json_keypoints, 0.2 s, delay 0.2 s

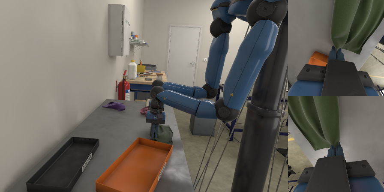R 410 -191 42, 0 0 -100, 100 -2 0, 7. L 415 15 42, 1 0 -100, -100 2 -1, 6. Base. Camera 442 892 469, 4 -97 -24, -100 -6 5
{"right": {"points": [409.3, -191.1, 162.1, 396.1, -191.1, 42.1, 422.9, -191.7, 42.1]}, "left": {"points": [414.1, 14.9, 162.0, 401.7, 15.3, 41.9, 427.8, 14.6, 42.1]}, "base": [0.0, 0.0, 0.000]}

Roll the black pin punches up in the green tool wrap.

{"right": {"points": [414.3, -191.5, 173.4, 402.0, -191.4, 53.4, 427.2, -192.0, 53.5]}, "left": {"points": [418.7, 14.3, 173.4, 408.1, 14.5, 53.4, 430.6, 13.9, 53.5]}, "base": [-0.1, 0.2, 0.000]}
